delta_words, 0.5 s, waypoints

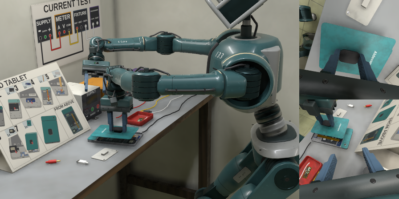R -235 551 1772, 1 69 -72, -98 -14 -14, 60. L -136 649 1584, 0 100 -1, -96 0 27, 41. Base. Camera 704, -1 32 95, 100 3 0

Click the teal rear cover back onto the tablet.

R right 0 L right 15 down 16 away 24 cw 1 close 10
